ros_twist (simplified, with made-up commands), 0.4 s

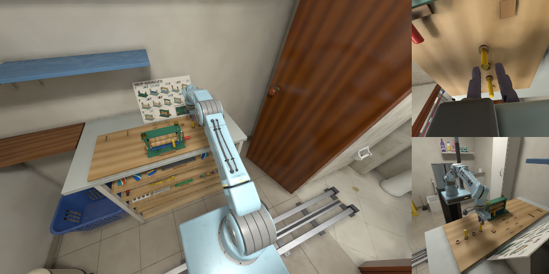R 755 -23 951, -1 0 -100, 100 1 -1, 25. Base. Camera 15 156 1544, 65 -25 -72, -35 -94 0

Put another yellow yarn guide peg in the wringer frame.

twist: {linear: {x: 0.004, y: 0.002, z: -0.042}, angular: {x: 0.00, y: 0.00, z: 0.00}}
gripper: {position: 0.025}
cmd_vel: {linear: {x: 0.000, y: 0.000}, angular: {z: 0.000}}
